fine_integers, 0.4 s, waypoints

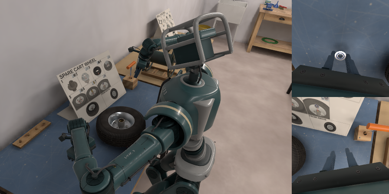R 396 -257 192, 31 -3 -95, 33 -93 14, 32. L 338 334 36, -13 2 -99, -17 -99 0, 33. Base. Camera -83 836 844, 29 -78 -56, -91 -40 10
39602,-25722,19231,29698,5395,4622,3246,33769,33380,3626,-31101,2635,2058,3314,0,0,0

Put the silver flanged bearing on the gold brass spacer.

39607,-25735,19226,29700,5394,4624,3247,33288,23371,14027,-31190,1858,2085,76,0,12,0
